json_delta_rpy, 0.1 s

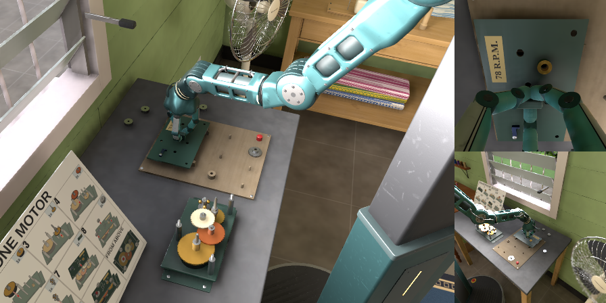R 480 295 39, 0 0 -100, -93 -38 0, 7, tips 0 -7 151, 6 3 152, -19 11 152. Base. Camera -409 617 892, 63 -34 -70, -40 -91 9

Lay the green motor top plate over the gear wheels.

{"arm": {"position": {"x": 0.1, "y": 0.1, "z": 5.3}, "grip": 0.00}}
